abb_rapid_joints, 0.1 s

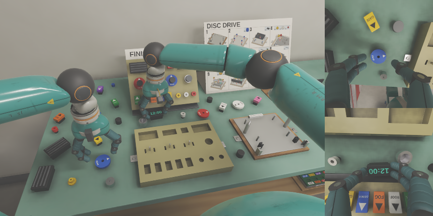R joints 130 23 -90 57 106 -84 -34, 584 67 829, 0 0 -100, -7 100 0, 51, tips 0 -35 145, 12 33 147, -12 34 147. L joints 133 93 -97 128 -76 79 -28, 417 260 857, 0 0 -100, 3 -100 0, 56, tips 0 37 146, 12 -36 147, -12 -36 147. Torso joints 337. Base. Camera 69 153 1319, 73 -16 -67, -20 -98 1
T_ROB_R: MoveAbsJ [129.8,23.0,-89.6,56.6,105.5,-84.1,-34.1], vmax, fine, tool0;
T_ROB_R: g_MoveTo 51.1;
T_ROB_R: Set_thumb [0.0,-34.6,145.3];
T_ROB_R: Set_index [11.5,33.5,146.5];
T_ROB_R: Set_middle [-11.5,33.6,146.6];
T_ROB_L: MoveAbsJ [133.2,92.8,-97.3,128.2,-76.3,79.4,-27.8], vmax, fine, tool0;
T_ROB_L: g_MoveTo 55.9;
T_ROB_L: Set_thumb [0.0,37.2,145.5];
T_ROB_L: Set_index [11.5,-35.9,146.9];
T_ROB_L: Set_middle [-11.5,-35.9,146.9];
Set_torso [337.3];
Set_base [0.0,0.0,0.0];

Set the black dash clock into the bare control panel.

T_ROB_R: g_MoveTo 34.3;
T_ROB_R: Set_thumb [0.0,-30.1,145.0];
T_ROB_R: Set_index [11.5,30.5,146.1];
T_ROB_R: Set_middle [-11.5,30.5,146.2];
T_ROB_L: g_MoveTo 56.6;
T_ROB_L: Set_thumb [0.0,37.1,146.2];
T_ROB_L: Set_index [11.5,-36.2,147.0];
T_ROB_L: Set_middle [-11.5,-36.2,147.0];
Set_base [0.0,-0.1,0.0];
